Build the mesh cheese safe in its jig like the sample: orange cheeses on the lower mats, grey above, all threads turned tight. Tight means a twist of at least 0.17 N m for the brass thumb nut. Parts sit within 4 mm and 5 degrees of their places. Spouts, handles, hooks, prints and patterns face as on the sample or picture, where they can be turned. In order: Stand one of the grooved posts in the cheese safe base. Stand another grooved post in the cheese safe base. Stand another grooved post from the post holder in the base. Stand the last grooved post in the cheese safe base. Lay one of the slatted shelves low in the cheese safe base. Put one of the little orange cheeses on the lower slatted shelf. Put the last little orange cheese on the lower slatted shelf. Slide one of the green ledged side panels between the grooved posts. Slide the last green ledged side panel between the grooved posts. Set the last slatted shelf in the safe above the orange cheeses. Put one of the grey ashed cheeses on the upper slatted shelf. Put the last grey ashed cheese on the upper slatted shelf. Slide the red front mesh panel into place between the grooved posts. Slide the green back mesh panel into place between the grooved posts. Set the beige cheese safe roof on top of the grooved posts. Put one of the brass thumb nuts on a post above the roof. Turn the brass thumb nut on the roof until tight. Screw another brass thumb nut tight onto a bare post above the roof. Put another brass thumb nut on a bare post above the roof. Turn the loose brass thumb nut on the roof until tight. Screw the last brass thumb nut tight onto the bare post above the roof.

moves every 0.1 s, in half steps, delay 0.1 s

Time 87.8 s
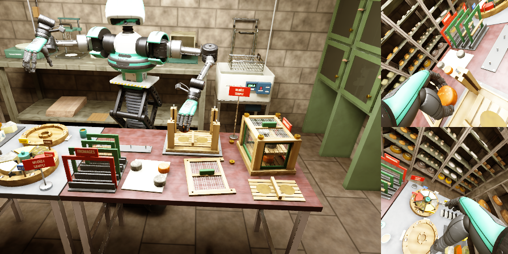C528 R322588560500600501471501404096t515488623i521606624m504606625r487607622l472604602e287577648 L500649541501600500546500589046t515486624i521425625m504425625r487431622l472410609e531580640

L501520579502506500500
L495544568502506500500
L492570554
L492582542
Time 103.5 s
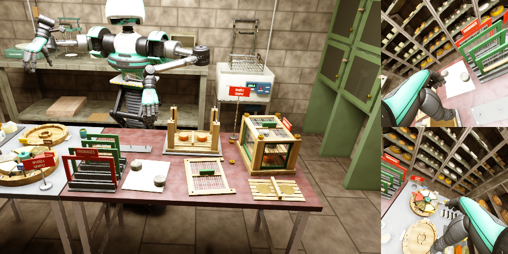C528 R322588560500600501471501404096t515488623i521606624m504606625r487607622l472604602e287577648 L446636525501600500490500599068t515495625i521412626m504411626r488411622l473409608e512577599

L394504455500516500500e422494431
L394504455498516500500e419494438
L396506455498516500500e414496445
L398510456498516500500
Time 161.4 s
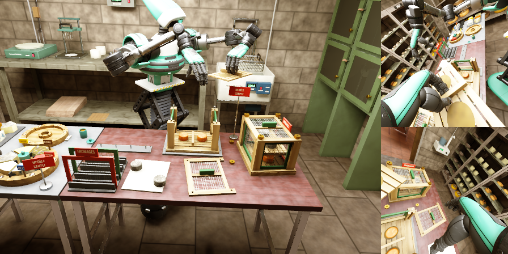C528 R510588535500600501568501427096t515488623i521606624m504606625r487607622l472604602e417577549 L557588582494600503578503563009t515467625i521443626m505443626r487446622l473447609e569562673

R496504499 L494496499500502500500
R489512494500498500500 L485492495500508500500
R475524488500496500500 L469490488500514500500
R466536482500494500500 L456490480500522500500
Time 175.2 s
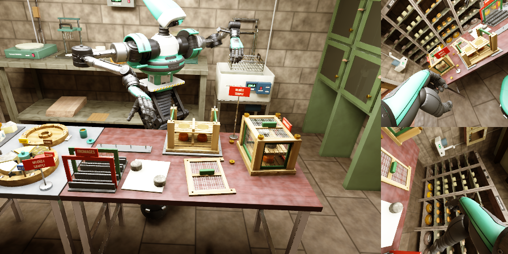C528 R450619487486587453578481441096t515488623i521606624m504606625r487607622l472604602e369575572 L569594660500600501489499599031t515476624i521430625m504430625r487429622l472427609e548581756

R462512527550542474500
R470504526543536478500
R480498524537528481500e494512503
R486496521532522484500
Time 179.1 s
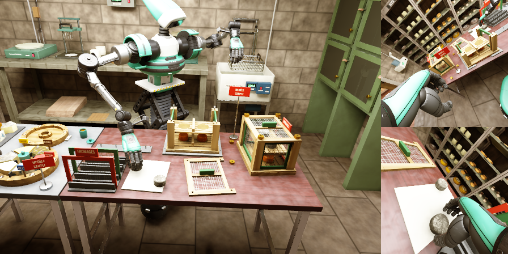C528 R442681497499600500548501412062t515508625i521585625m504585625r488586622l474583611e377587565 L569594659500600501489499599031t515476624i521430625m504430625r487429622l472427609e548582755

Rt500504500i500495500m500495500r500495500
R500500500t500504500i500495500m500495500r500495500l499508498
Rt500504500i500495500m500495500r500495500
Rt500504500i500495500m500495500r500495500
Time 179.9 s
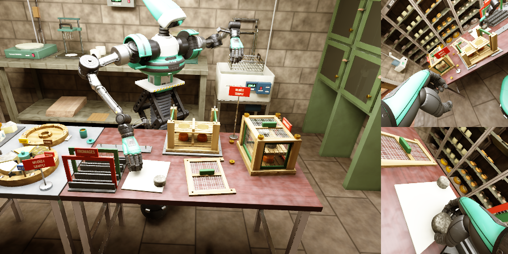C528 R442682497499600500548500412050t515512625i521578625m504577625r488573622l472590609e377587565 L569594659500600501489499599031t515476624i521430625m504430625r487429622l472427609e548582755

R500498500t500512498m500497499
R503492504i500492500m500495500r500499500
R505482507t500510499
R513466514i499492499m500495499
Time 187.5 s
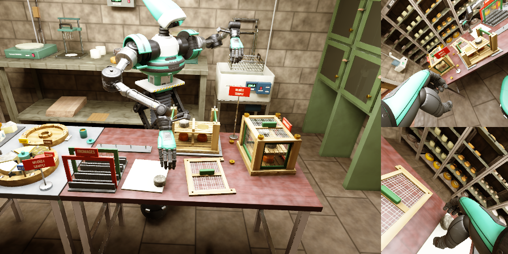C528 R481668480499600501519501402072t515503624i521590625m504590625r488591622l472592608e409598552 L569594659500600500489499599031t515476624i521430625m504430625r487429622l472427609e548582755

R451534446498508500500e512506500
R465524464
R477512478
R490508492500502500500
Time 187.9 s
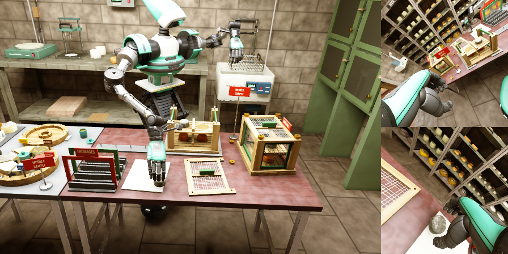C528 R473673472499600501516501401072t515503624i521590625m504590625r488591622l472592608e411599553 L569594659500600501489499599031t515476624i521430625m504430625r487429622l472427609e548582755

R497502496
R500500500
hold
hold
R500520500t500505500i500495500m500495500r500495500l500495501
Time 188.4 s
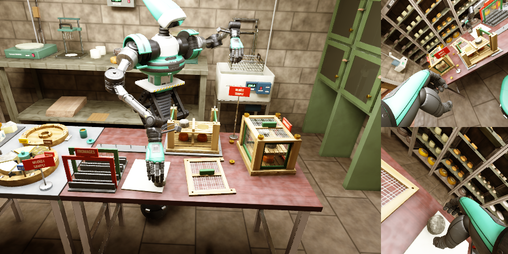C528 R473674471499600501515501401072t515503624i521590625m504590625r488591622l472592608e411599553 L569594659500600501489499599031t515476624i521430625m504430625r487429622l472427609e548582755

R500538500498500500500
R500546500t500505500i500495500m500495500r500495500l500495501
R500536500t500505500i500495500m500495500r500495500l500495500
R500520500i500495500m500495500r500495500l500495500
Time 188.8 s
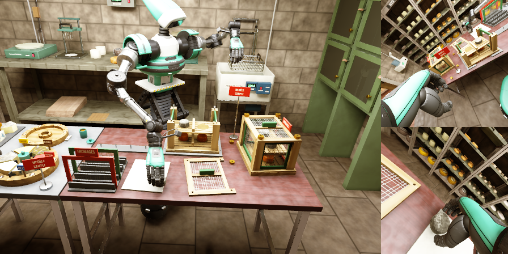C528 R473682471499600500515500401060t515509624i521584625m504584625r488584622l472585610e414603553 L569594659500600501489499599031t515476624i521430625m504430625r487429622l472427609e548582755

Rt500504500i500495500m500495500r500495500l500496500
Rt500504500i500495500m500495500r500495500l500496500
R500500500t500504500i500495500m500495500r500495500l500496500
Rt500504500i500495500m500495500r500495500l500496500
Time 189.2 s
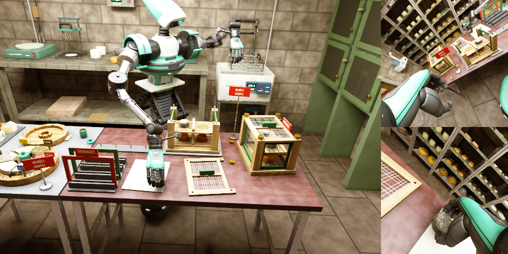C528 R473682471499600500515500401050t515513624i521578625m504577625r488578622l472579609e415603553 L569594659500600501489499599031t515476624i521430625m504430625r487429622l472427609e548582755

Rt500499500i500501500m500498500r500495500l500496500
Rt501505500i500498500r500496500l500496500
Rt501510499i500496499
Rt501513498i500494499m501498499
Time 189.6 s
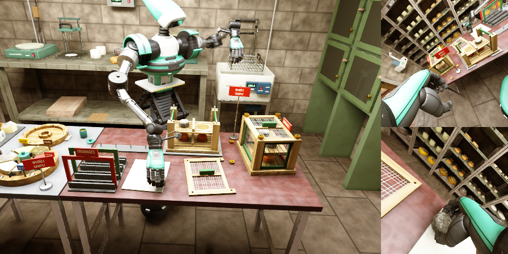C528 R473682471499600500515500401049t515513624i521577625m504577626r488573622l472575609e415603553 L569594659500600501489499599031t515476624i521430625m504430625r487429622l472427609e548582755

R500500502t500512499
R501496506500498500500t500512499i500492499m500495499r500498500l500498500
R506490511
R515480524500498500500
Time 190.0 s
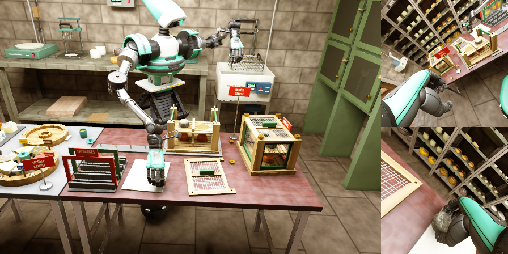C528 R473682472499600500516500401047t515515624i521577625m504577625r488571622l472573609e414603553 L569594659500600501489499599031t515476624i521430625m504430625r487429622l472427609e548582755

R524470540500496498500
R533460559500492500500
R543454575500490500500
R551450586502490500500e473476499
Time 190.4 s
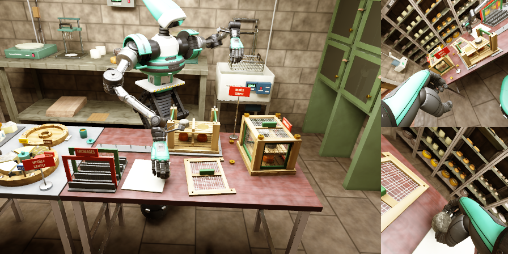C528 R481674485500600499521499402047t515515624i521577625m504577625r488571622l472573609e408600553 L569594659500600501489499599031t515476624i521430625m504430625r487429622l472427609e548582755

R552448592502490500500e481478497
R552448592502490500500e487482498
R554448594500490500500e496488499
R554446594500490500500e504490497
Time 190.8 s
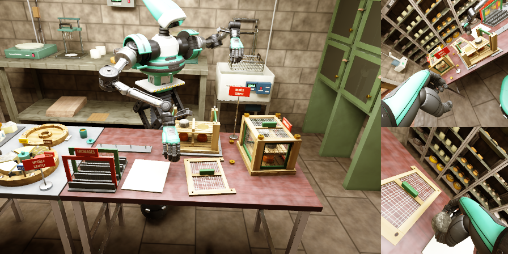C528 R490665502500600499527500404047t515515624i521577625m504577625r488571622l472573609e404596553 L570594659500600501489499599031t515476624i521430625m504430625r487429622l472427609e548582755

R555446596502488500500e511492496
R554448594502488500500e517494495
R554448594502488500500e525494493
R554452594500490502500
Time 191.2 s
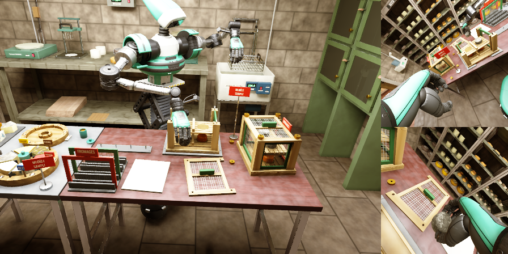C528 R501655521500600500534500406047t515515624i521577625m504577625r488571622l472573609e407595552 L569594659500600501489499599031t515476624i521430625m504430625r487429622l472427609e548582755

R557454595500490502500
R557464597502488500500
R555474597502488500500
R553492596500488500500e558508497
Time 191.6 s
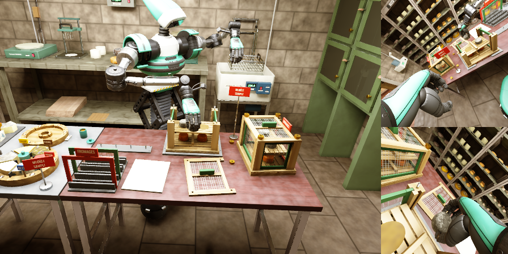C528 R512647540500600500541500409047t515515624i521577625m504577625r488571622l472573609e416596551 L569594659500600501489499599031t515476624i521430625m504430625r487429622l472427609e548582755

R552506592500490500500e563512500
R545520579500492500500e556518504
R537526564502492500500e546520508
R524526542
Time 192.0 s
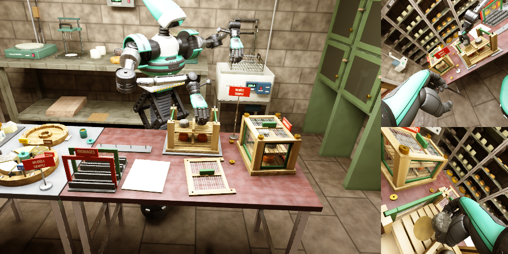C528 R522651558500600500548500412047t515515624i521577625m504577625r488571622l472573609e427599552 L570594659500600501489499599031t515476624i521430625m504430625r487429622l472427609e548582755

R515518526
R506508511500498500500
hold
hold
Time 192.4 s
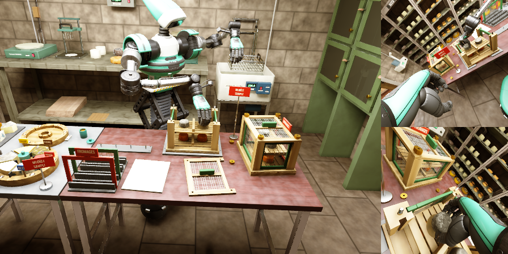C528 R523653560500600500548500413047t515515624i521577625m504577625r488571622l472573609e430601553 L569594659500600501489499599031t515476624i521430625m504430625r487429622l472427609e548582755

R498510500
R498520502
R498524502
R498516502
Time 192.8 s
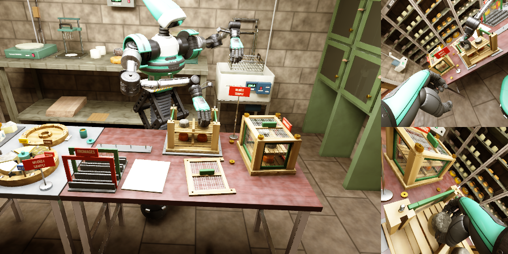C528 R523657561500600500549500413047t515515624i521577625m504577625r488571622l472573609e430602553 L569594659500600501489499599031t515476624i521430625m504430625r487429622l472427609e548582755

hold
R500500500
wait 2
Rt501506500i499496500m500498500
Rt500501500i500500501m500499500
Rt500499500i500501500m500501500r500501500l500501500
Rt500499500i500502500m500502500r500502500l500502500
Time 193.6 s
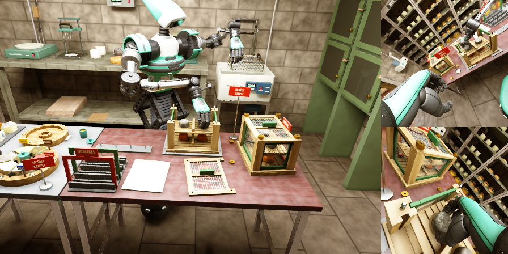C528 R523657561500600500549500413051t515513625i521579626m503578626r488572622l472573609e430603553 L569594659500600501489499599031t515476624i521430625m504430625r487429622l472427609e548582755

Rt500498500m500503500r500503500l500503500
Rt500497500i500503500m500503500r500504500l500504500
Rt500493500i500508500m500508500r500513500l500513500
Rt500493500i500508500m500509500r500514500l500514500
Rr500512500l501510499
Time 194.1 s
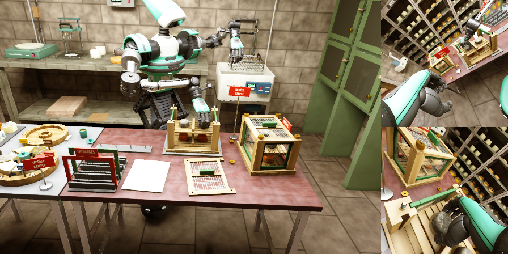C528 R523657561500600500549500413066t515506625i521587626m503587626r488586622l472588609e430603553 L569594659500600501489499599031t515476624i521430625m504430625r487429622l472427609e548582755

Rt500498500
Rl501502500
Rm501500500l500501500
R498494498
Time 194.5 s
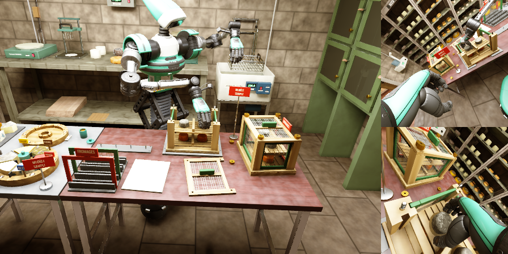C528 R523657561500600500549500413069t515505625i521588626m504589626r488589622l473591609e430603553 L569594659500600501489499599031t515476624i521430625m504430625r487429622l472427609e548582755

R495486497
R488472490500502500500
R478456482
R462444471500504500500
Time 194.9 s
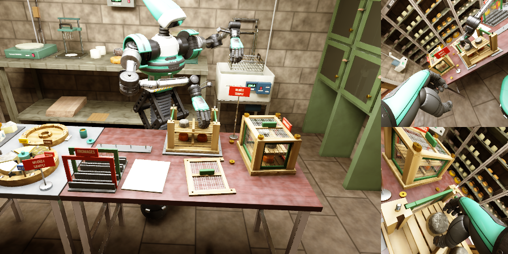C528 R521652559500600500548500412069t515505625i521588626m504589626r488589622l473590609e427600552 L570594659500600501489499599031t515476624i521430625m504430625r487429622l472427609e548582755

R445440457500506500500e441462489
R430444444500506500500
R421448436500506500500
R414452433500508502500
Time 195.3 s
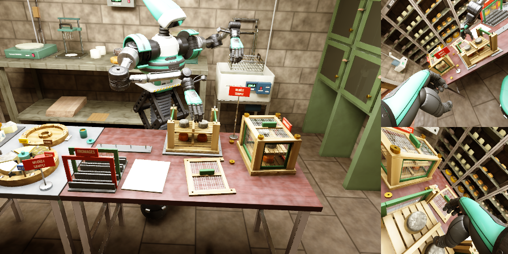C528 R506639546500600500544500410069t515505625i521588626m504589626r488589622l473590609e413593551 L569594659500600501489499599031t515476624i521430625m504430625r487429622l472427609e548582755

R412454431500508502500
R412460431500508500500
R411466429500508500500
R409472430500508500500
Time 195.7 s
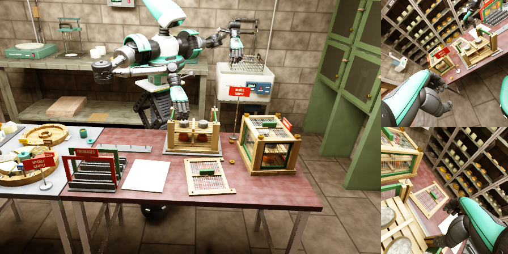C528 R490632534500600500539500408069t515505625i521588626m504589626r488589622l473590609e394587555 L569594659500600500489499599031t515476624i521430625m504430625r487429622l472427609e548582755

R409478426500510500500
R407486426500510500500
R407492426500508502500
R407496426500508502500
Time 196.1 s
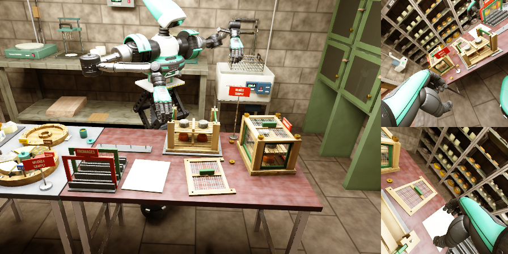C528 R469629517500600500533500406069t515505625i521588626m504589626r488589622l473590609e379582563 L569594659500600500489499599031t515476624i521430625m504430625r487429622l472427609e548582755

R407500426500508500500
R407500426500510500500
R407500426500510500500
R407500426500508500500
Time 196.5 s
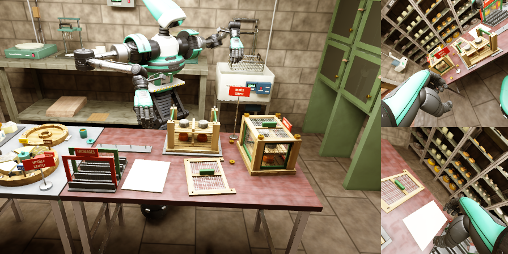C528 R453629504500600501527501404069t515505625i521588626m504589626r488589622l473590609e371578569 L569594659500600500489499599031t515476624i521430625m504430625r487429622l472427609e548582755

R406500424498508500500
R406498424498508500500
R407500426500510500500e489502508
R405500426500510500500
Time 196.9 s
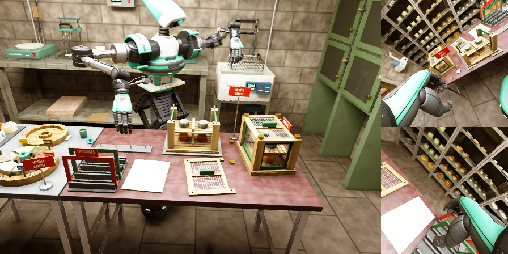C528 R431629486500600501521501402069t515505625i521588626m504589626r488589622l473590609e368576573 L569594659500600501489499599031t515476624i521430625m504430625r487429622l472427609e548582755

R407500426498508500500
R407502428498508500500
R411506429500508500500
R416510434500508500500
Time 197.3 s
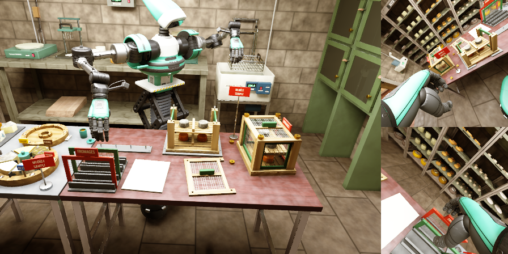C528 R415630473500600501516501401069t515505625i521588626m504589626r488589622l473590609e369577571 L569594659500600500489499599031t515476624i521430625m504430625r487429622l472427609e548582755

R428510442498508500500
R445510455498506502500
R466508470
R481504485498502500500
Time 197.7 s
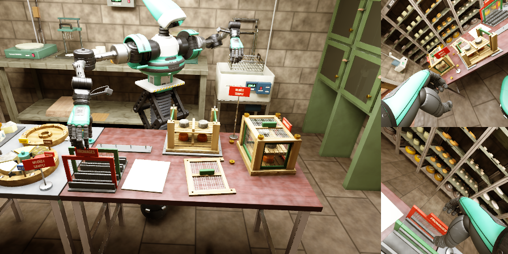C528 R403632464500600501512501401069t515505625i521588626m504589626r488589622l473590609e373579568 L569594659500600501489499599031t515476624i521430625m504430625r487429622l472427609e548582755

R493500495
hold
hold
R500500500
R500502500t500501500i500499500m500497500r500498500l500498500
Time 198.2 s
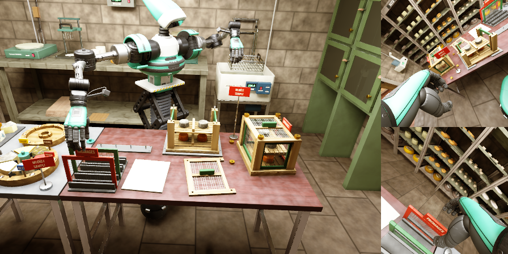C528 R402632463500600500512500401069t515505625i521588626m504589626r488589622l473590609e373579568 L569594659500600501489499599031t515476624i521430625m504430625r487429622l472427609e548582755

R500514498t500507500i500493500m500492500r500492500l500492500
R502528498t500511500i500490500m500488500r500489500l500488500
R502536500t500510500i500489500m500488500r500488500l500489500
R500538500500500502500t500510500i500488500m500487500r500488500l500489500
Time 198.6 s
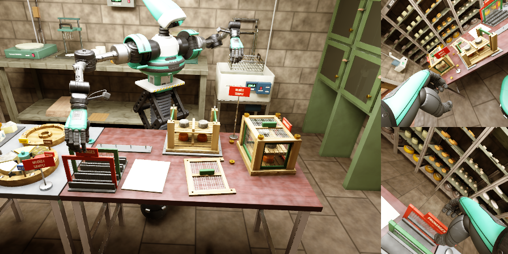C528 R402637463500600500512500401049t515514625i521578626m504577626r488578622l473578609e374580567 L569594659500600501489499599031t515476624i521430625m504430625r487429622l472427609e548582755

R500536500t500510500i500494500m500494500r500495500l500495500
R500534500t500509500i500494500m500495500r500494500l500496500
R500522500t501502499i500496499m500497499
Rt500501500m500498500r500498500
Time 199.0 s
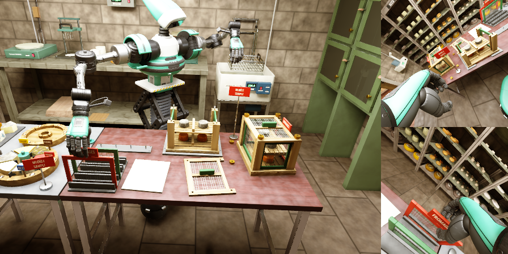C528 R402643463499600500512500401030t515524625i521569626m504569626r488570622l472571609e374581567 L569594659500600501489499599031t515476624i521430625m504430625r487429622l472427609e548582755

Rt500501500i500499500r500499500
Rt500502500
hold
Rt500505500i500495500m500494500r500494500l500495500
Rt500505500i500494500
Rt500505500i500494500m500494500r500494500l500495500
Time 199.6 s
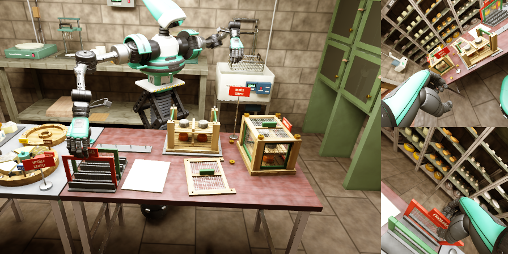C528 R402643463499600500512500401024t515527624i521566626m504565626r488566622l472568609e374581567 L569594659500600501489499599031t515476624i521430625m504430625r487429622l472427609e548582755

Rt500505500i500494500m500494500r500494500l500495500
Rt500504500i500494500m500494500r500494500l500495500
Rt500504500i500494500m500494499r500494500l500495500
Rt500505500i500494500m500494500r500494499l500494500
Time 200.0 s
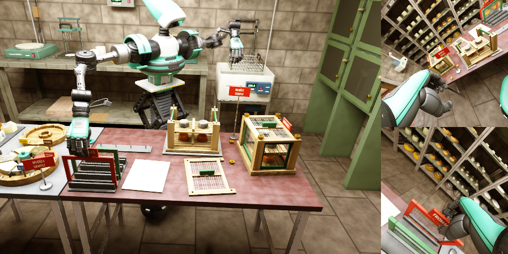C528 R402643463499600500512500401010t515533624i521558626m504557626r488558622l472562609e374581567 L569594659500600501489499599031t515476624i521430625m504430625r487429622l472427609e548582755

Rt500505500i500494500m500494500r500494499l500494500
Rt500501499i500498499m500500499r500494500l500493500
Rt500507498i500496498m500500499l500494500
Rt501513495i499494497m500499498
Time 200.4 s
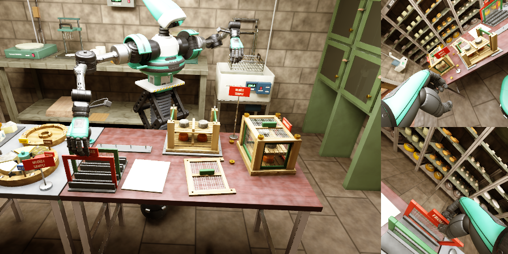C528 R402643463499600500512500401006t515534625i521555626m504554625r488551622l472554610e374581567 L569594659500600501489499599031t515476624i521430625m504430625r487429622l472427609e548582755

Rt501515495i499492497m500497499r500498499
R502496500r500497498
R502488502i500491497m500496499l501499500
R502472502
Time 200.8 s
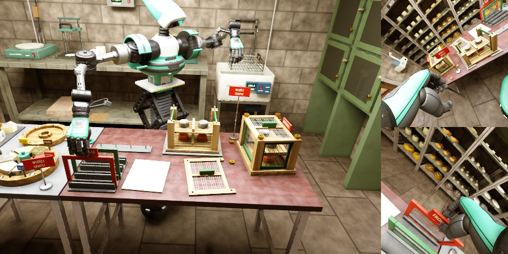C528 R402643463499600500512500401003t515536624i521555626m504553625r487550622l472551609e374581567 L569594659500600501489499599031t515476624i521430625m504430625r487429622l472427609e548582755

R500452502i499491497
R505428503
R509408506
R514394510
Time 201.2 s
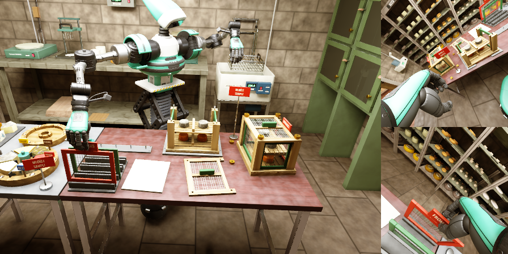C528 R403632463499600500512500401003t516536624i521555626m504553625r487550621l473550609e373579568 L569594659500600501489499599031t515476624i521430625m504430625r487429622l472427609e548582755

R517388513
R524386518
R528388521
R535394526
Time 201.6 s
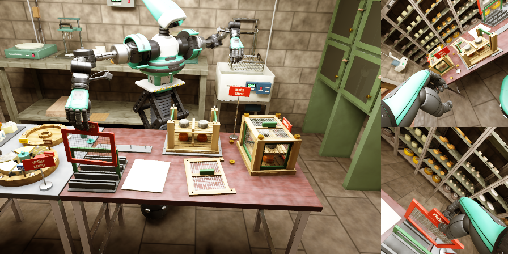C528 R407610466499600500512500401003t516536624i521555626m504553625r487550621l473550609e373577567 L569594659500600501489499599031t515476624i521430625m504430625r487429622l472427609e548582755

R541408533
R553434541
R562466547
R567504553
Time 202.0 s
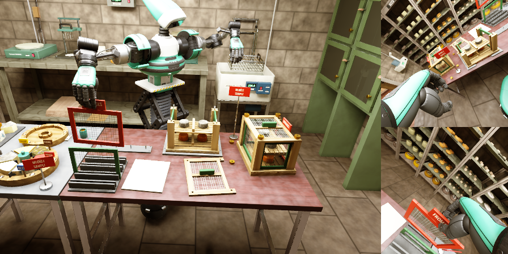C528 R416593473499600500512500401003t516536624i521555626m504553625r487549621l473550609e374576566 L569594659500600501489499599031t515476624i521430625m504430625r487429622l472427609e548582755

R565538553502500498500
R560568550
R553586543
R547598536
